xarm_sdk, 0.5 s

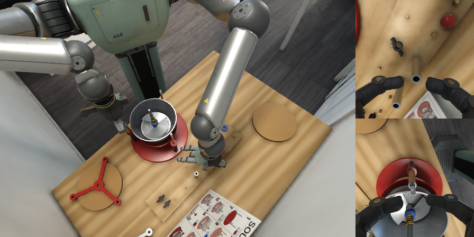R 383 -156 218, -5 -1 -100, -100 -1 5, 29, tips 0 -24 129, 23 99 133, 0 22 131, -23 100 132. L 612 81 80, -1 0 -100, 63 77 -1, 28, tips 0 23 129, 23 -102 129, 0 -22 130, -23 -102 129. Base. Camera 766 -39 873, -42 10 -90, 37 93 -7
right.set_servo_cartesian([382.6, -156.3, 217.8, 177.3, -0.6, -89.4])
right.set_gripper_position(194)
right.move_thumb(0.0, -24.3, 128.5)
right.move_index(23.0, 98.7, 132.6)
right.move_middle(0.0, 22.2, 130.9)
right.move_ring(-23.0, 99.5, 131.9)
left.set_servo_cartesian([612.5, 81.2, 80.2, -179.6, -0.2, 140.7])
left.set_gripper_position(186)
left.move_thumb(0.0, 23.5, 129.2)
left.move_index(23.0, -102.3, 129.2)
left.move_middle(0.0, -21.9, 130.2)
left.move_ring(-23.0, -102.3, 129.3)
base.move(0.0, 0.0, 0.0)

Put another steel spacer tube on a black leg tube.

right.set_servo_cartesian([382.3, -156.4, 217.7, 177.3, -0.6, -89.4])
right.set_gripper_position(193)
right.move_thumb(0.0, -24.1, 128.6)
right.move_index(23.0, 103.4, 128.0)
right.move_middle(0.0, 22.1, 131.0)
right.move_ring(-23.0, 103.8, 127.7)
left.set_servo_cartesian([611.7, 81.7, 67.3, -180.0, -0.2, 140.4])
left.set_gripper_position(183)
left.move_thumb(0.0, 22.4, 129.2)
left.move_index(23.0, -102.3, 129.1)
left.move_middle(0.0, -21.5, 130.7)
left.move_ring(-23.0, -102.4, 129.2)
